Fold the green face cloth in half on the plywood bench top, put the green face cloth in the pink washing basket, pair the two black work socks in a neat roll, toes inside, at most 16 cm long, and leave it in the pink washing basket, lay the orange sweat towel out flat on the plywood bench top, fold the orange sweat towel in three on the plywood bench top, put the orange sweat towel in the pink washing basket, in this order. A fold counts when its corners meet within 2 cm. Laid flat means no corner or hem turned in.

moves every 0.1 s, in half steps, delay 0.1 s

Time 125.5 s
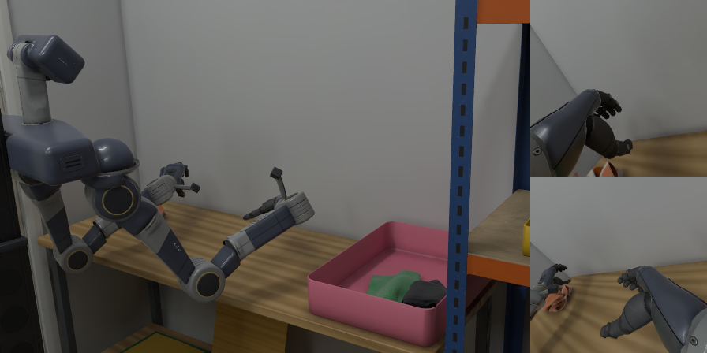C517 R486656678422541547552501586086t515496625i521598625m504597625r487598621l472595607e452666591 L422657759508565576493576436056t515489624i521418625m504417625r488417622l472415609e353677666

B451493528
B448492529
B451493527
B461494522
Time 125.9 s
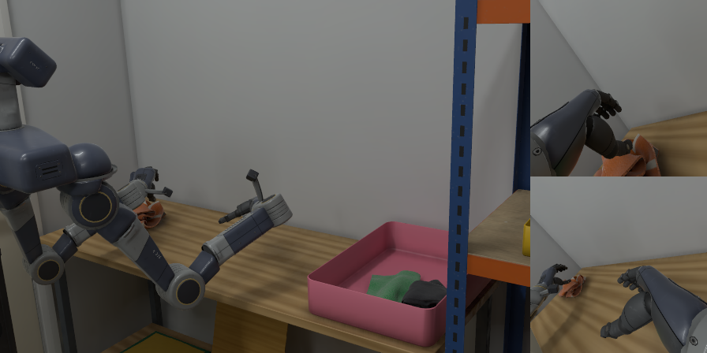C517 R466654670419541541545500589086t515496625i521598625m504597625r487598621l472595607e440666582 L396656746503564577498577436056t515489624i521418625m504417625r488417622l472415609e336677649

B476496515
hold
hold
hold
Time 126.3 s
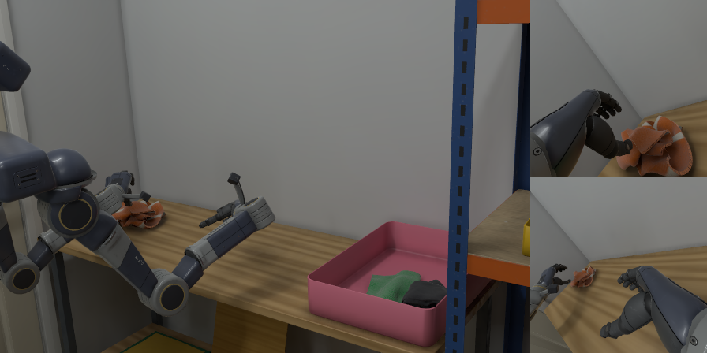C517 R455655665417541537541500591086t515496625i521598625m504597625r487598621l472595607e434666577 L382656738499564577501577436056t515489624i521418625m504417625r488417622l472415609e326677639

hold
hold
hold
hold
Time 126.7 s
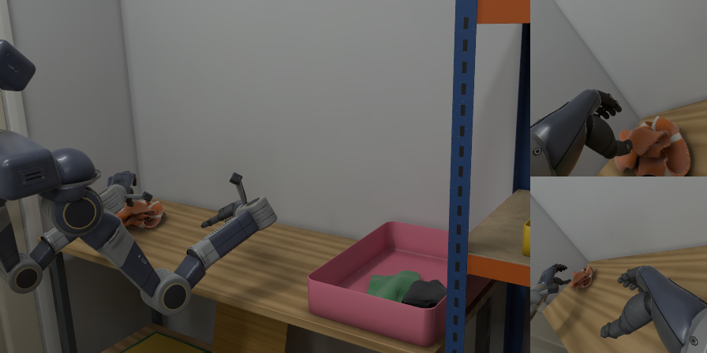C517 R456655667417541537541500591086t515496625i521598625m504597625r487598621l472595607e434666577 L383656739499564576501576436056t515489624i521418625m504417625r488417622l472415609e327677639

hold
hold
hold
L496520495
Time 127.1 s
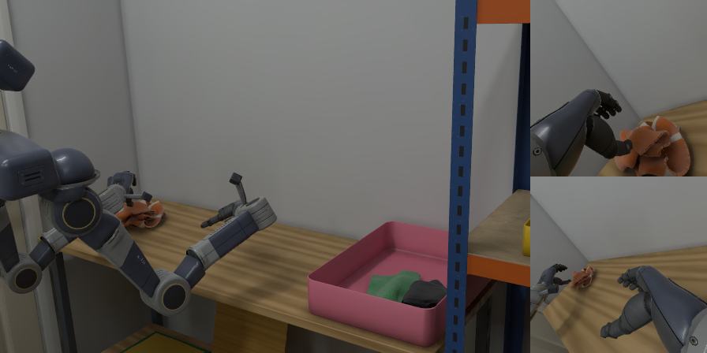C517 R456655667417541537541501591086t515496625i521598625m504597625r487598621l472595607e434666577 L383656739499564576501576436056t515489624i521418625m504417625r488417622l472415609e327677639

L496544495
L496552495
L497544496
L496526498
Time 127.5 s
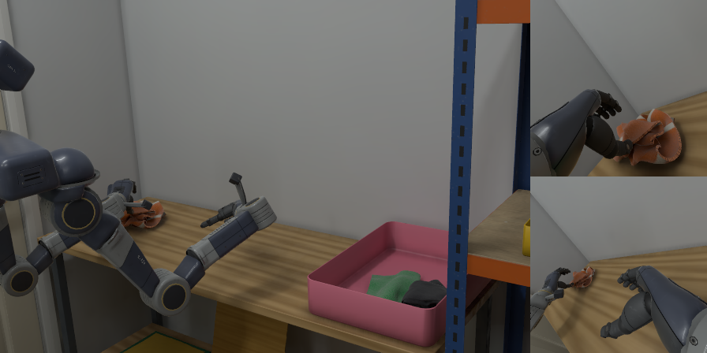C517 R456655666417541537541500591086t515496625i521598625m504597625r487598621l472595607e434666577 L383664739499564576501576436056t515489624i521418625m504417625r488417622l472415609e324678636

hold
hold
hold
hold
L499504506t500496500i500504500m500504500r500504500l500504500
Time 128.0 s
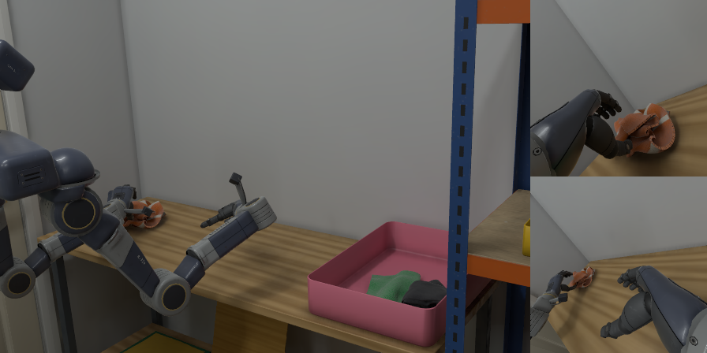C517 R456655666417541537541501591086t515496625i521598625m504597625r487598621l472595607e434666577 L382667738499564576501576436056t515489624i521418625m504417625r488417622l472415609e324679635

L499508513502498501500t500488500i500512500m500512500r500512500l500512500
L497510521t500488500i500512500r500512500l500512500
L497510526t500489500i500512500m500512500r500512500l500512500
L496506528t500499500i500501500m500501500r500505500l500505500
